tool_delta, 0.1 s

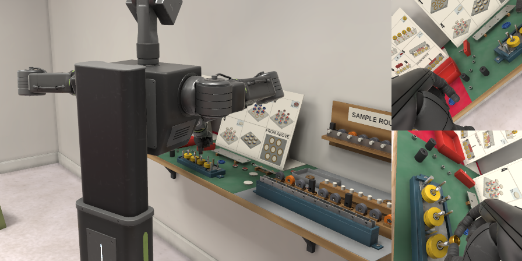R 28 574 1746, 15 99 -3, 15 0 99, 4, tips 14 27 90, 16 49 91, 6 37 56, -9 35 50, -18 34 45. L -249 489 1872, 0 100 0, -78 0 -62, 25, tips 13 -13 105, 13 -65 105, 6 -36 62, -8 -34 56, -18 -32 50. Base. Camera 640, 0 27 96, 100 -1 0

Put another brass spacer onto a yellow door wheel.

R501500503500500500496t501502500i500497499m500499501r500500500l500500501 L500500500500500500499t500500500m500500500r500500500l500500499 B500500500
